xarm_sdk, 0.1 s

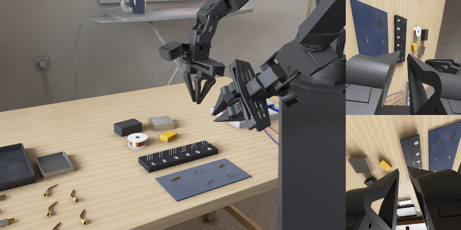R 387 -191 140, 9 7 -99, -70 71 -1, 16. L 309 -58 154, 64 -31 -71, 38 -68 63, 14. Camera 214 667 444, 24 -90 -37, -96 -27 1
right.set_servo_cartesian([387.4, -191.0, 140.5, -179.1, 6.7, -135.2])
right.set_gripper_position(204)
left.set_servo_cartesian([309.0, -57.7, 153.5, 138.1, -18.3, 44.9])
left.set_gripper_position(186)

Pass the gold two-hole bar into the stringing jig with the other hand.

finish()
